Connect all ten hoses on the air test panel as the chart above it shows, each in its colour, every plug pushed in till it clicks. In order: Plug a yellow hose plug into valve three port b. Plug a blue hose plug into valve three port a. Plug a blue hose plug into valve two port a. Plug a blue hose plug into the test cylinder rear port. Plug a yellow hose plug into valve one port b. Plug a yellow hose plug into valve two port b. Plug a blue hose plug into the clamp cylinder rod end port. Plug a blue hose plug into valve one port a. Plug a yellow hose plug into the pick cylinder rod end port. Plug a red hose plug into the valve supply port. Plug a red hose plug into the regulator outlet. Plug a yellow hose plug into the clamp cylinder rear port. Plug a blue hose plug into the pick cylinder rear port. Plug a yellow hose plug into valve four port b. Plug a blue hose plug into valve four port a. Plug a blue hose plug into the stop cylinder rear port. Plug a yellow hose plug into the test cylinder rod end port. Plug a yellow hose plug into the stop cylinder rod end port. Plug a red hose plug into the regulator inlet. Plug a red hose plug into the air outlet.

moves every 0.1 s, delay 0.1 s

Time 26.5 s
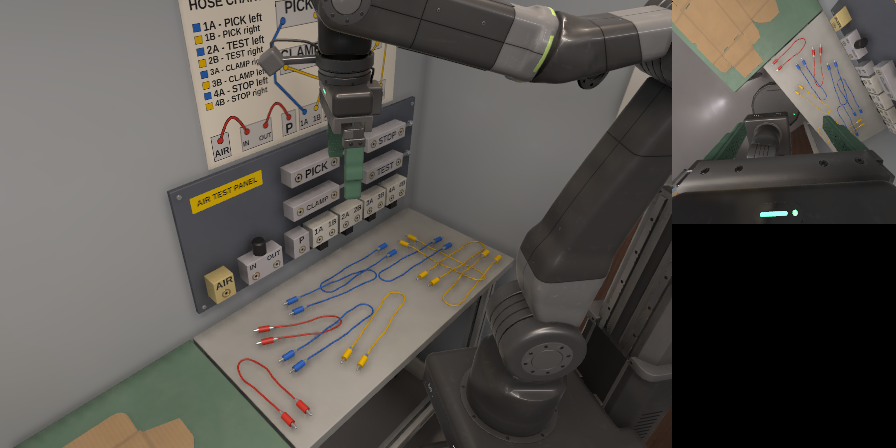C534 R503573389500600500482500598110e593525372

hold
B499500497
B498501490
B495501481
B493502471
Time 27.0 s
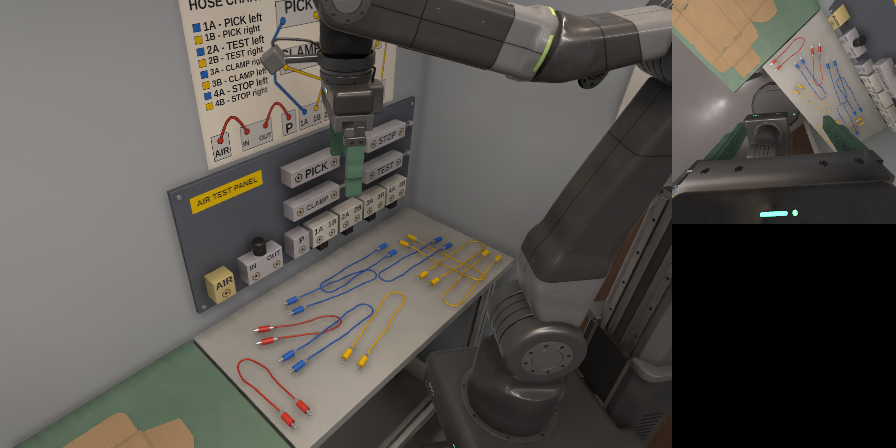C534 R504573391500600500484500599110e593525372

B491503461
B489503453
B486504445
B485505438
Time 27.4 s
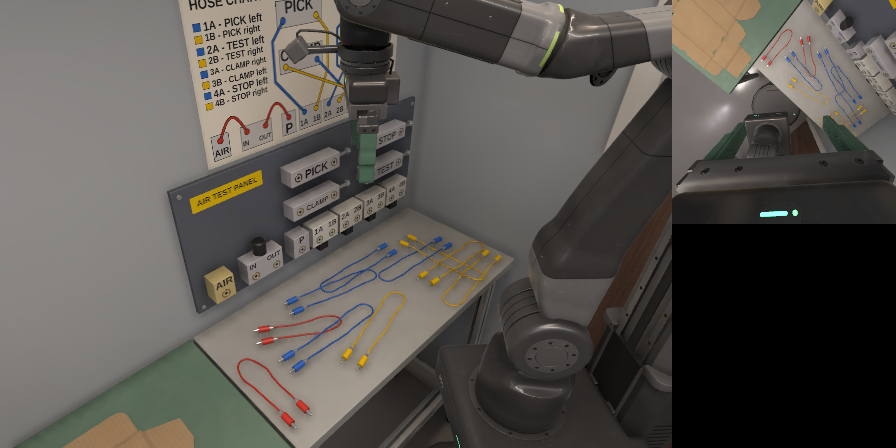C534 R511573401500600500497500600110e597525371

B484505433
B483505428
B482506424
B481506422
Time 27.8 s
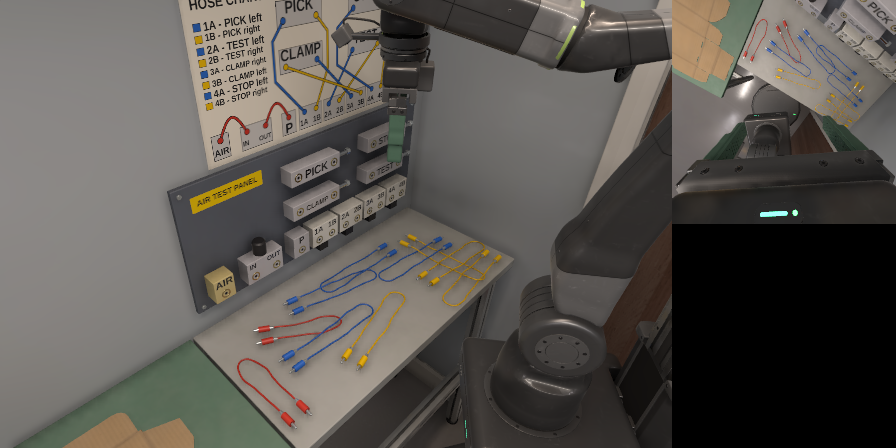C534 R524573414500600500515500599110e604525369

B481506421
B481506421
B482506423
B482506425
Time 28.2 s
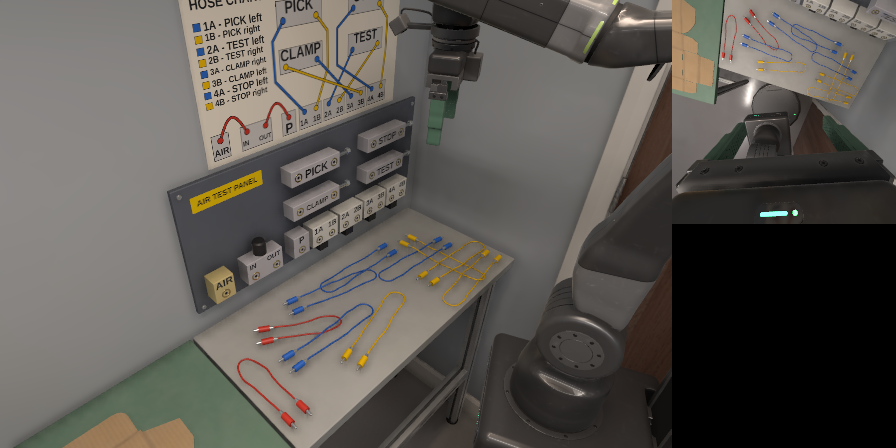C534 R547573429500600500541500591110e610525364

B483506429
B484505434
B486504440
B487504447
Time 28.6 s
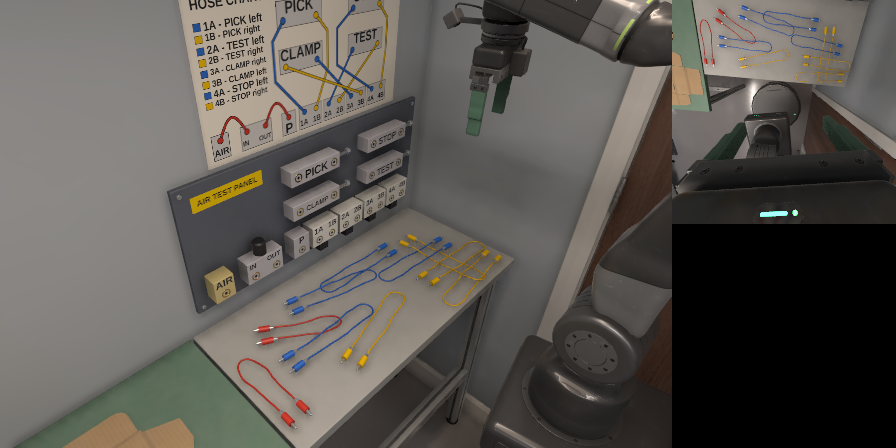C534 R564573435500600500558500582110e616525359

B489504455
B491503463
B493502472
B496501482
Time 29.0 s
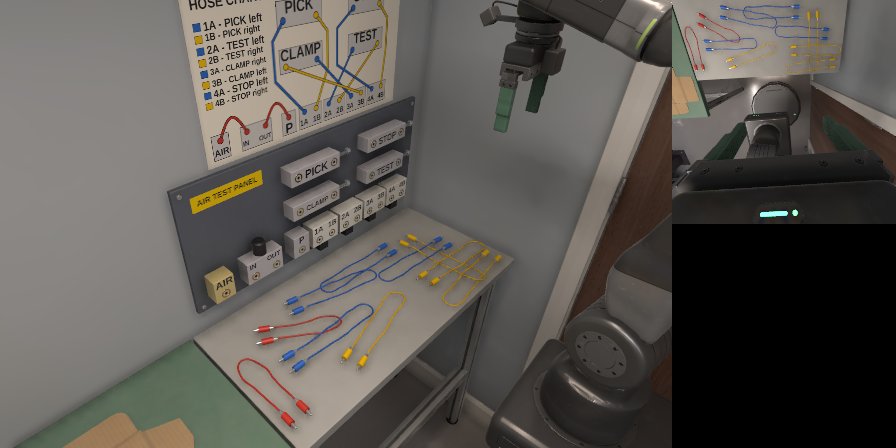C534 R579573438500600500570500572110e618525355

B498500492
hold
hold
hold
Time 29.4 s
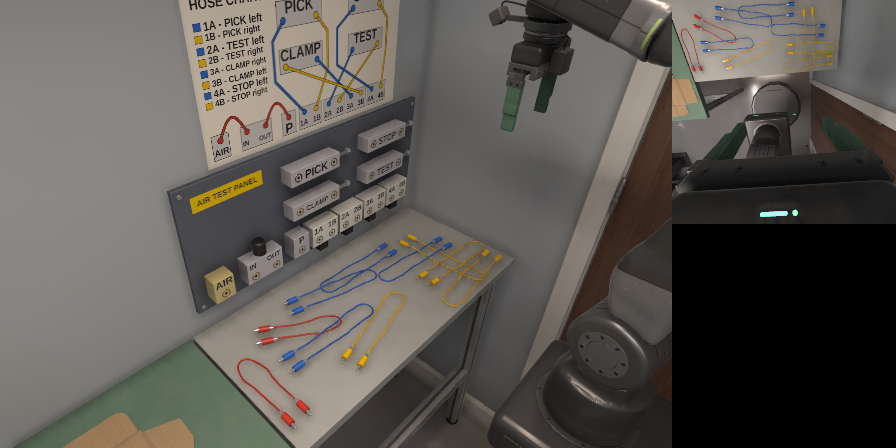C534 R582573438500600500571500570110e619525354

hold
R500503500e500503500
R500508500e500508500
R500513500e500514500
R500517500e500518500
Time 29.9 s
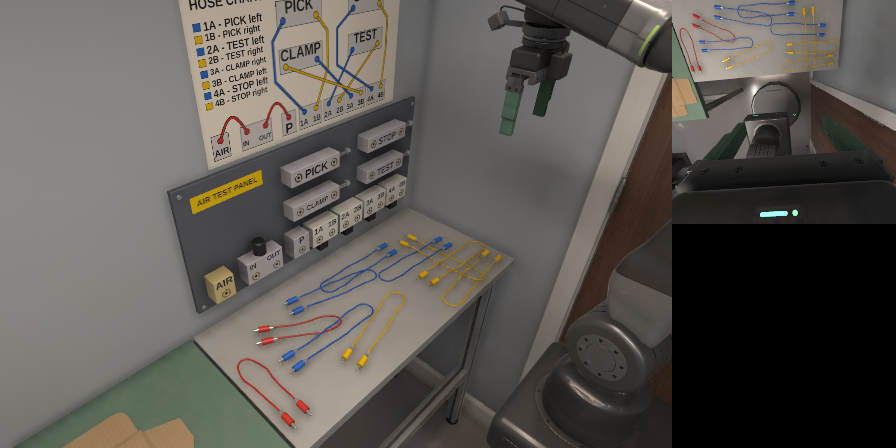C534 R582575438500600500571500570110e619526354

R500520500e500520500
R499524500e500520500
R499525500e501520499
R500522500e500520499
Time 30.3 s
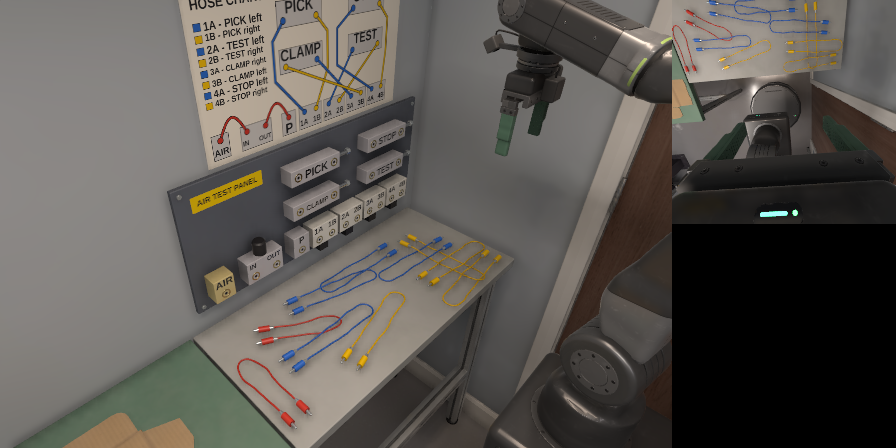C534 R582584438500600500571500570110e619535354

R500519500e500520500
R500519500e500520500
R500520500e500520500
R500520500e500520500
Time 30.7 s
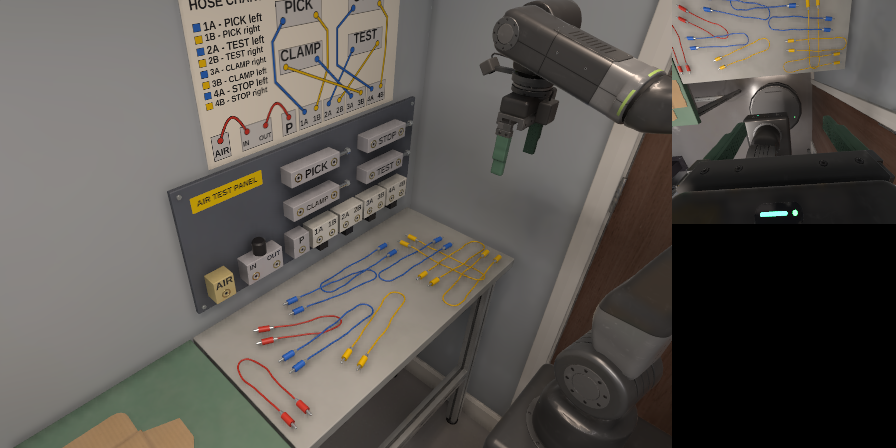C534 R582594438500600500571500570110e619543354

R499520499e500520500
R499519499e500520500
R500520500e500520500
R500520500e500520500
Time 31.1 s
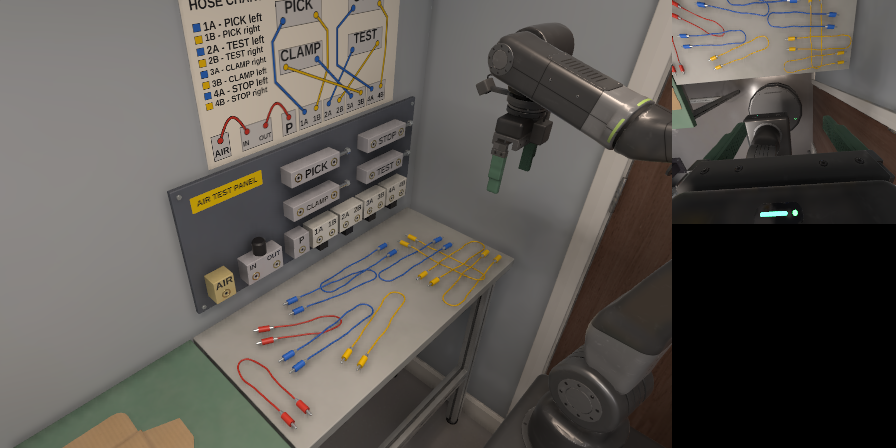C534 R582603438500600500571500570110e619552354

R500519500e500520500
R500519500e500520500
R500521500e500520500
R500520500e500520500
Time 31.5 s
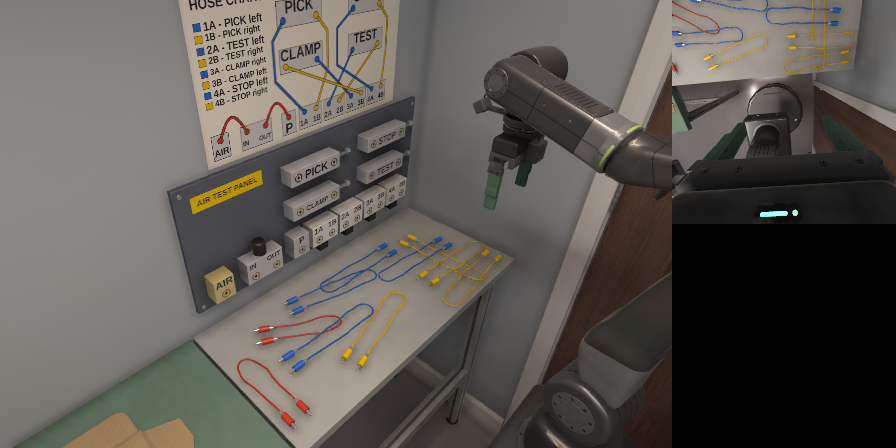C534 R582612438500600500571500570110e619561354

R500519500e500520500
R500519500e500520500
R499520500e500520500
R499520500e500520500
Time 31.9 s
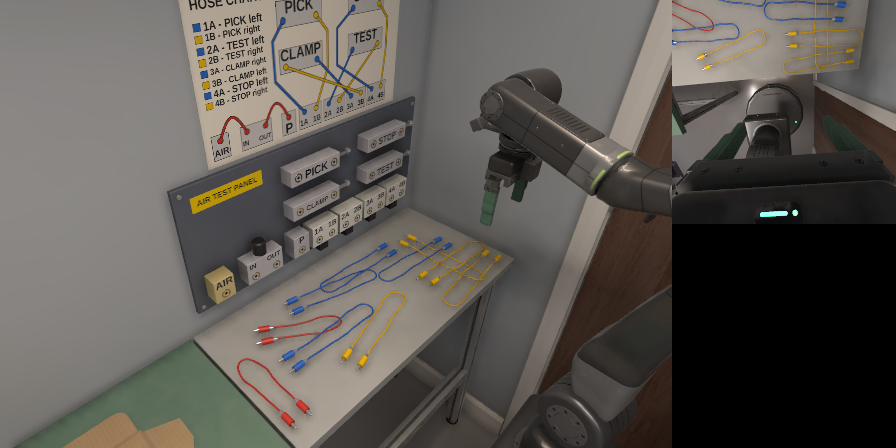C534 R582622438500600500571500570110e619570354

R500519500e500520500
R500520500e500520500
R500519500e500520500
R500517500e500520500
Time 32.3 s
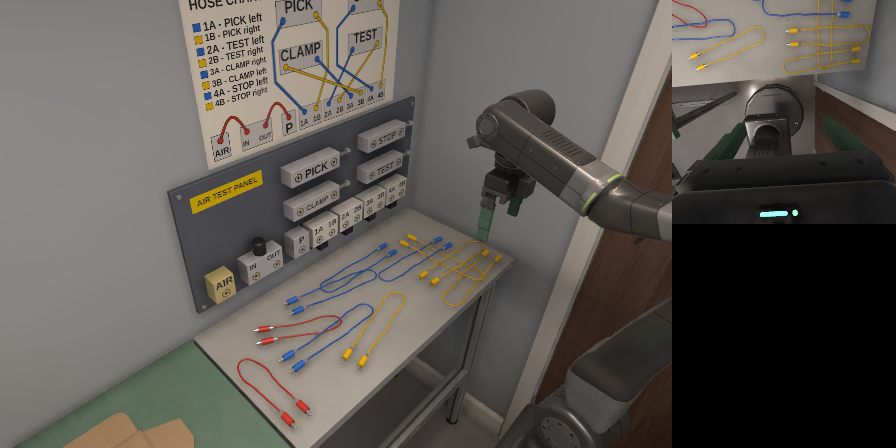C534 R582631438500600500571500570110e619579354

R500514500e500520500
R500510500e500515500
hold
hold
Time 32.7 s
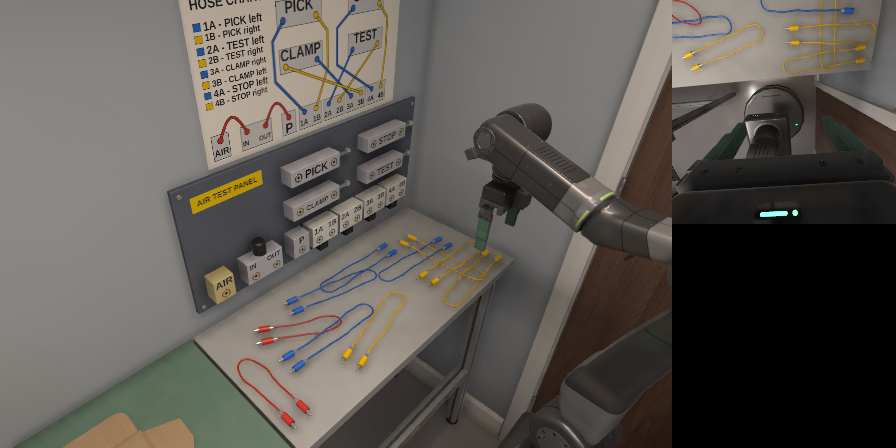C534 R582636438500600500571500570110e619587354

hold
hold
R499501499
hold
R496501500501500501500
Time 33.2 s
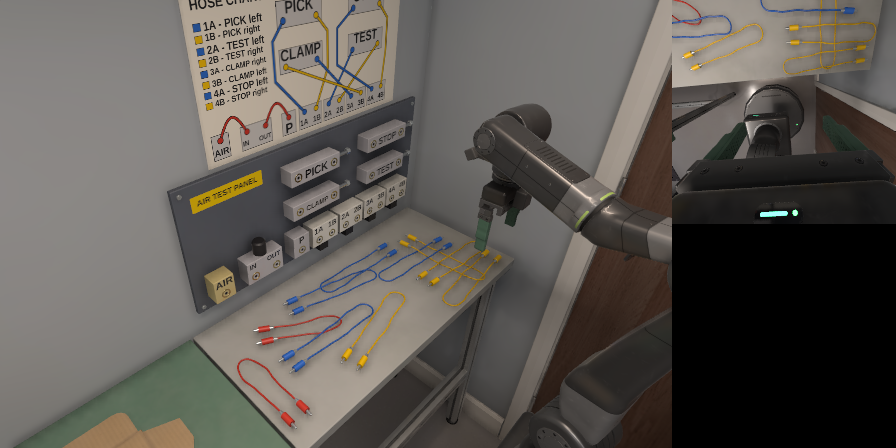C534 R582636438500600500571500570110e619587354

R489501501
R475504502504500504500
R459510503508500508500
R449515503511500511500
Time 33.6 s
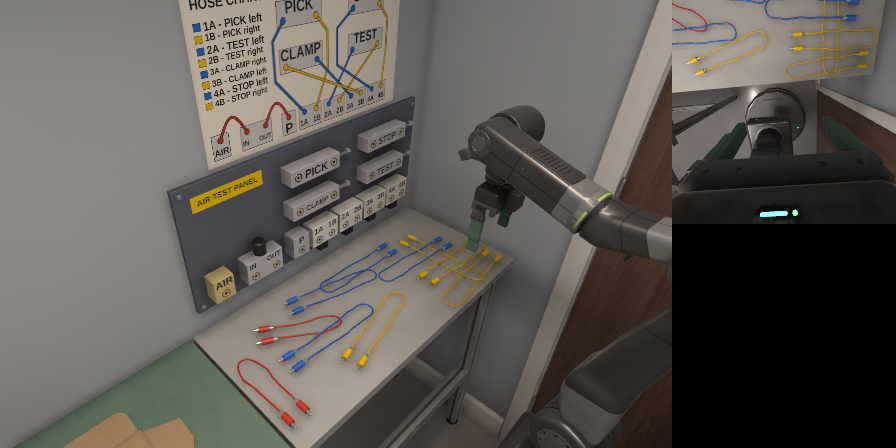C534 R576637439497600503571500570110e619587355

R442518504514500514500
R441518504514500515500
R445518504512499513500
R459517503509499510500
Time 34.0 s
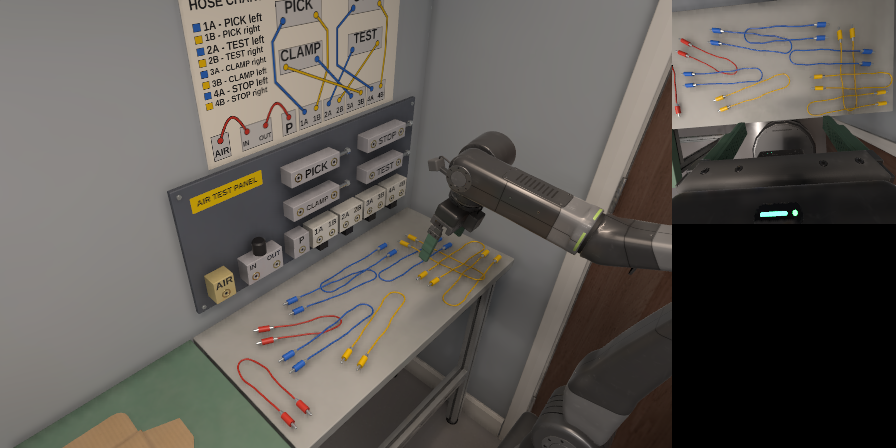C534 R552644440479595521571500570110e623587356

R476514502505500506500
R489508501503500503500
hold
R499501500500500501500
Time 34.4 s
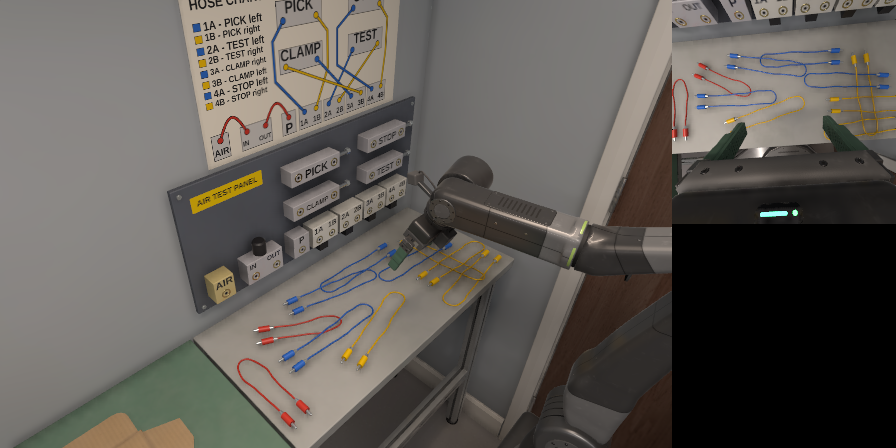C534 R540650441471591530571500571110e622587359

hold
hold
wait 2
R504499498500498500460
R508500497501496500460
